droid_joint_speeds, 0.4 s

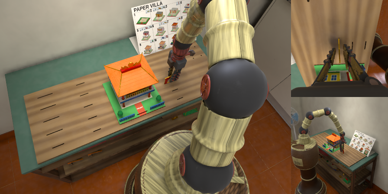R joints 52 29 40 86 0 25 -117, 371 -431 77, 0 0 -100, -91 41 0, 28. Torso joints 328. Base. Camera 120 173 984, 27 -39 -88, -76 -65 6

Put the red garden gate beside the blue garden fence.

[0.00, 0.00, 0.00, 0.00, 0.00, 0.00, 0.00, 1.00, 0.000, 0.000, 0.000, 0.000]
